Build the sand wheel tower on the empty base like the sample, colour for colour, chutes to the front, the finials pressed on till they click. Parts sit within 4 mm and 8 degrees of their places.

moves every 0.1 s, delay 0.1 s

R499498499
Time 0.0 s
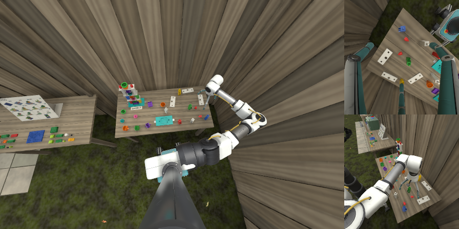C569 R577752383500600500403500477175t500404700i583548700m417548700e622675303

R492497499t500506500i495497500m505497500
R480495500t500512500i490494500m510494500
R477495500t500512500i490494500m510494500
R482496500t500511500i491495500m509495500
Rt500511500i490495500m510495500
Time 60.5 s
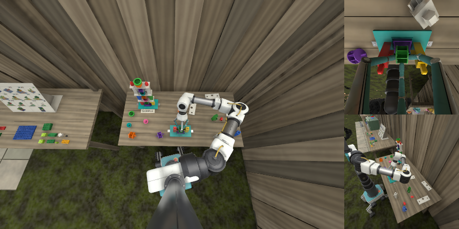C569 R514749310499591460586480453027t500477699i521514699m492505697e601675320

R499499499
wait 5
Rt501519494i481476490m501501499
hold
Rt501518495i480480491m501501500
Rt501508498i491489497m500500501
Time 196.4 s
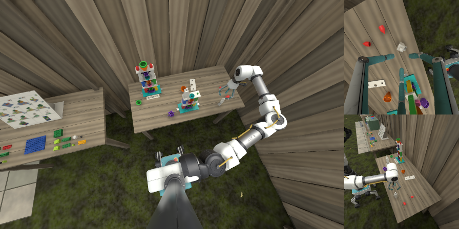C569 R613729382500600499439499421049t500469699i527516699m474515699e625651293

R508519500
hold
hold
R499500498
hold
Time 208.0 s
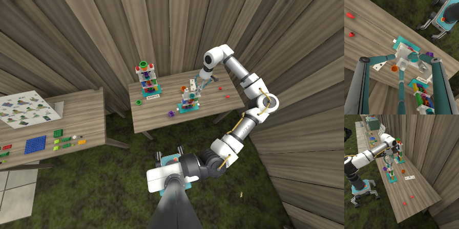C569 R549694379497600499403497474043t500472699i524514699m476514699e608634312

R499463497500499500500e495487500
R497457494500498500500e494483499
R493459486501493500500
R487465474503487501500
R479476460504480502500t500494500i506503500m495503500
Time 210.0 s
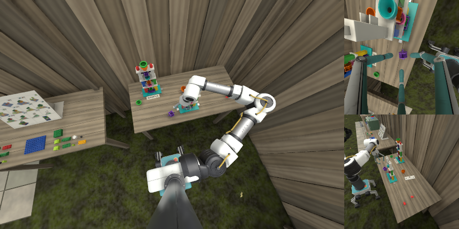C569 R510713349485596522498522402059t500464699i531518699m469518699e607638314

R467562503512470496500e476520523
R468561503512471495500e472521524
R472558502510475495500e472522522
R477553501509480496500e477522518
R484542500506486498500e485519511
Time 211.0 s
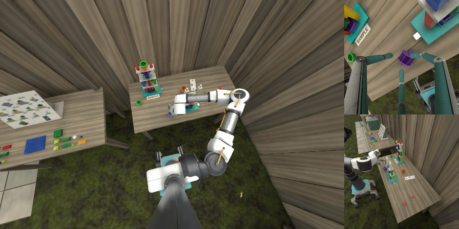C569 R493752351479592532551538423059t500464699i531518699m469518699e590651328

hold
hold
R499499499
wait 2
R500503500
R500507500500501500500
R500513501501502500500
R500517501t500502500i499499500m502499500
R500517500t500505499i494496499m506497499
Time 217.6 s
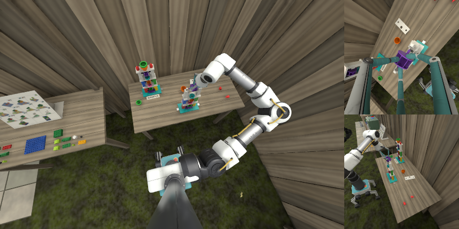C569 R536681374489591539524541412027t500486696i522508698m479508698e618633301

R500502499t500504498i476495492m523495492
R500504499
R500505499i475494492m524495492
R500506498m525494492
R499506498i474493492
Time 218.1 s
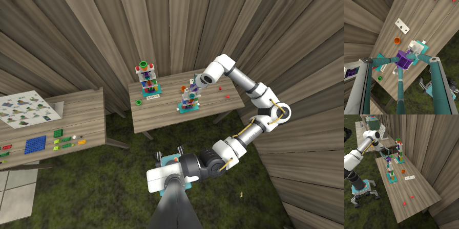C569 R536682374489591539524541412028t500486696i522509698m479508698e618634301

R499506498t500505499
R499506499
R499506499
R499506499
R499506499
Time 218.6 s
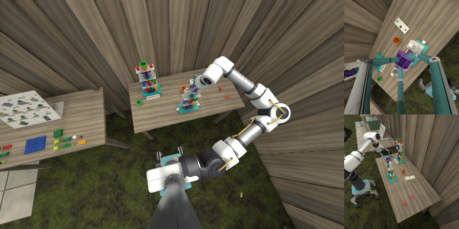C569 R536686374489591539524541412027t500486696i522509698m479508698e618635300

R499506499m526495491
R499506498i474494491
R499506498
R499507498
R500507499
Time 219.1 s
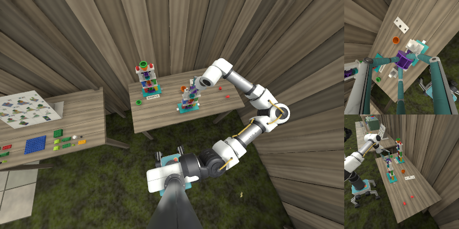C569 R536689374489591539524541412027t500486696i522509698m479508698e619636300

R500506499
R499506499
R499506498
R499506498
R499506499
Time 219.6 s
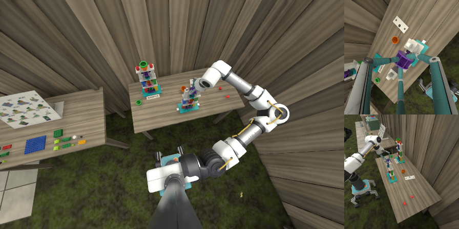C569 R536692374489591539524541412027t500486696i522509698m479508698e619637300

R499506499t500504499
R499506499
R499505499
R499504498
R499502498
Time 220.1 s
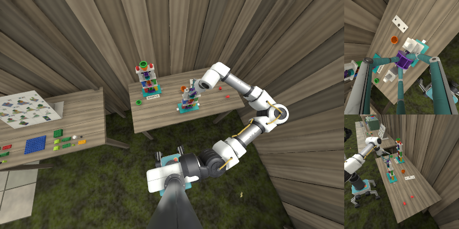C569 R536695374489591539524541412028t500486696i522509698m479508698e619638300

hold
hold
R499499499t500503499i480495494m519495494
Rt500501500i493499499m507499499
Rt500499500i501500500m499500500
Rt500499500i501501500m499501500
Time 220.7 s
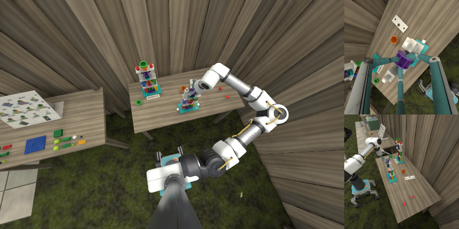C569 R536695374489591539524541412029t500485696i522509699m478508699e619639300

Rt500498500i501501500m499501500
Rt500497500i501501500m499501500
Rt500493501i504503500m497503500
Rt500491502i504505500m497505500
Rt500491502i502504500
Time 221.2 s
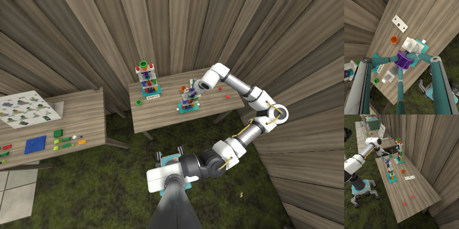C569 R536696374489591539524541412035t500481696i525510699m476510699e619639300

Rt500493502i501504501m500503500
Ri501504501
Ri501504502m500501501
hold
Rt500499500
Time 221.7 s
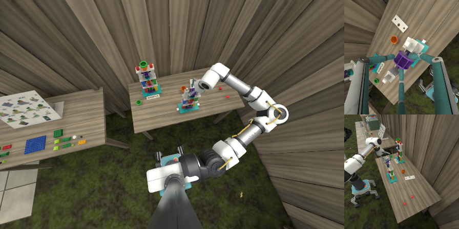C569 R536695374489591539524541412046t500471699i526515699m474514699e619639300

R499498499i503503501m500501500
R500495497
R501490495
R502480490
R502469486500501500500i500499500e505492491
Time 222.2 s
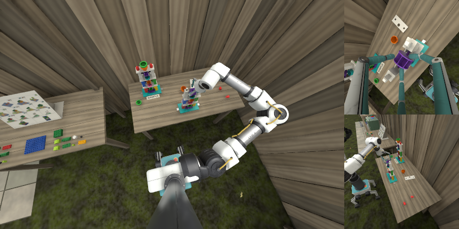C569 R536694373489591539524541412049t500470699i528518700m474515699e620638300

R500458486499502500500i498497499
R497453489498503500500t500496500i501499499m497502500
R487455500496504500500t500491500i506503499m492504500
R475463512495505501500t500486500i512507500m488507500
R461475525493507501500t500484500i515508500m485508500
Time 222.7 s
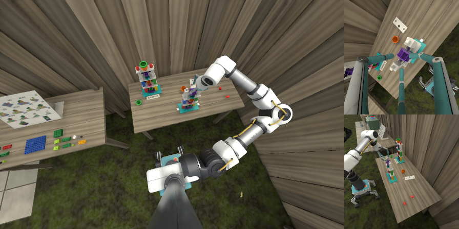C569 R536679370490592538522539411054t500466699i529517699m471517699e618633300

R450487535493508501500t500483500i515509500m484509500
R444495540493509501500i511506500e442476543
R442500541493508501500
R447509538493509501500i502501500
R454521533494509501500
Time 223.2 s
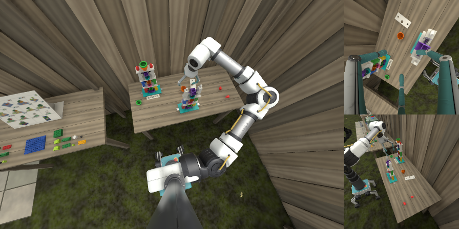C569 R518674383492596529511529405098t500445699i548528700m452528700e597622316

R465538526494509500500
R475551519494508500500
R482561514494509500500
R485567511494509501500
R486570510493509500500
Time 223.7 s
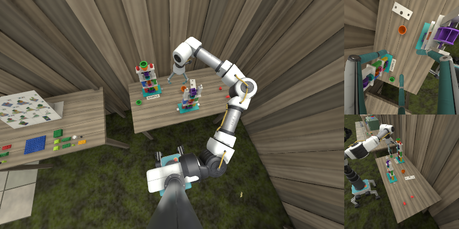C569 R504689393495598519499519402099t500444699i548528700m452528699e580626328

R486571509493509500500e477530517
R486570509493509499500e473532517
R486570510494509499500e473534515
R486569510494509499500
R486570509494509499500
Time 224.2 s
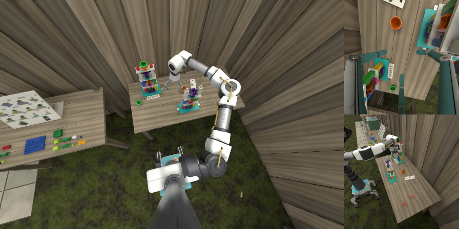C569 R498722397498600508485508401099t500444699i548528700m452528699e568641336

R487565508494508499500
R489558507495507499500
R492543505497505499500
R494529503498504499500
R496515501
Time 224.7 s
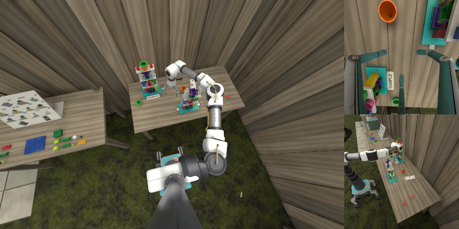C569 R494745400500600501475501403099t500444699i548528700m452528699e558653339

hold
R499501499
hold
hold
B503499498
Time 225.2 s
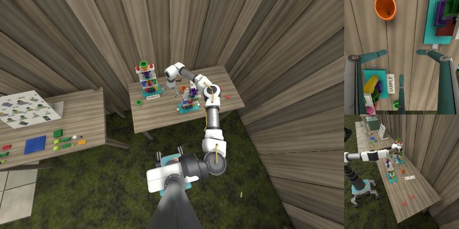C569 R493749401501600500473500404099t500444699i548528700m452528699e556656340

B512494490
B524486480
B536478470
B544472463
R503499500500500501500 B550468458
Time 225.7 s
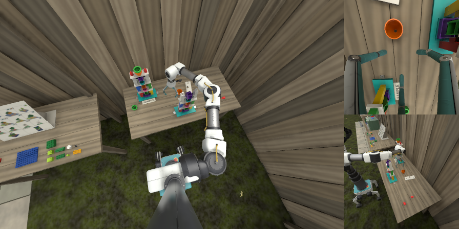C569 R496749402501600500473500404099t500444699i548528700m452528699e559656340

B552467457
R501498499 B551469458
B545473462
B537479468
B526485477
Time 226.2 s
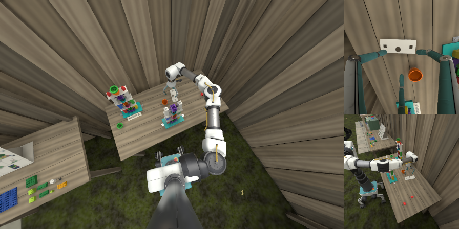C569 R493749400500600500473500404099t500444699i548528700m452528699e555656339

B514492488
hold
hold
hold
hold
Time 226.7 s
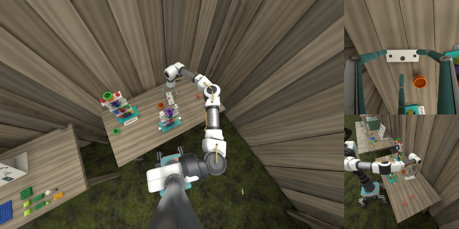C569 R492749401500600500474500404099t500444699i548528700m452528699e555656340

hold
hold
hold
hold
hold
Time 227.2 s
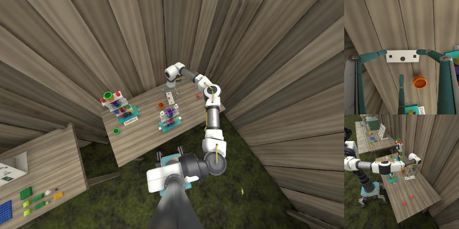C569 R493749401500600500473500404099t500444699i548528700m452528699e556656340

R499502498
R499507498
R499516497
R498524496
R498529495
R498531495500499500500
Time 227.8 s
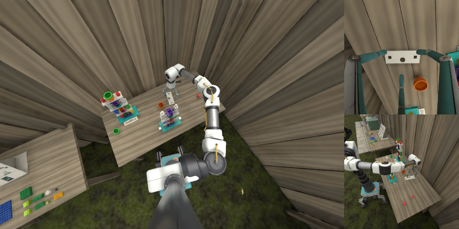C569 R493754401500600500474500404099t500444699i548528700m452528699e555658340

R498525496
R498517497
R499508498
R499503498
hold
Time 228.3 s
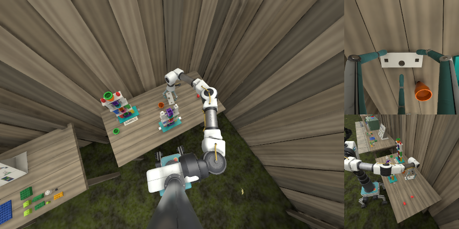C569 R493764399500600500474500403099t500444699i548528700m452528699e554664340

hold
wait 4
R501498499
hold
hold
hold
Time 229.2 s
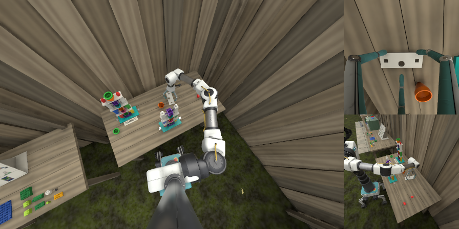C569 R493764399500600500474500403099t500444699i548528700m452528699e554664340

hold
R500502499
R500506499
R501513499
R501518499t500501500i499500500m501500500
R501517499t500506500i494496500m506496500
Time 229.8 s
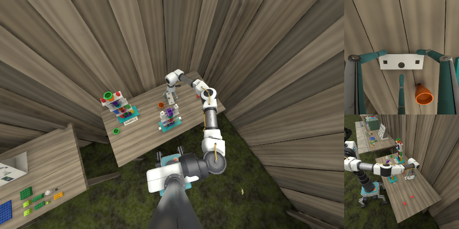C569 R493767399500600500474500403099t500444699i548528700m452528699e554665340

R500513499t500501500i499499500m501499500
hold
hold
hold
Rt500506500i495497500m505497500
R500500499t500512500i490494500m510494500
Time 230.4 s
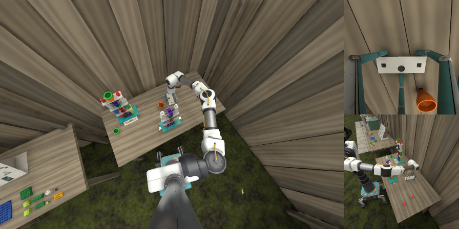C569 R493771400500600500474500403094t500446699i546526699m454526699e553668339

Rt500512500i489494500m511494500
Rt500512500i489494500m511494500
Rt500502500i496498500m504498500
Rt500507499i489494498m513492498
Rt500513497i482491496m522487495
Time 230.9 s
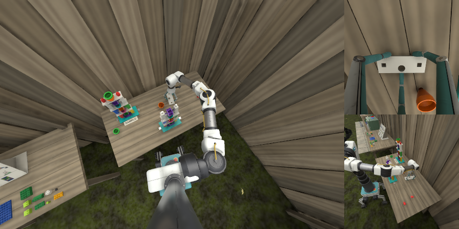C569 R493771400500600500474500403075t500458699i537521700m460523700e553668340

Rt500515497i481491496m524486495
R500498499t500518497i481494497m527484495
R500494498i484498498m525484496
R500487498t500514498i484500498m525483495
R499479499i484500498m524481495
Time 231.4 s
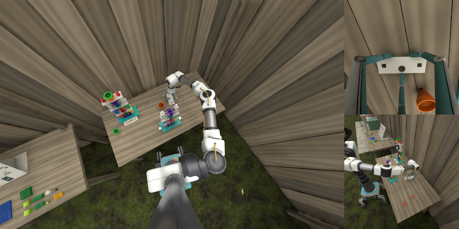C569 R494771399500600500474500403065t500464698i531515698m460525700e553667339

R499475499i484500497
R499478499
R499484499i484492496m527484494
hold
hold
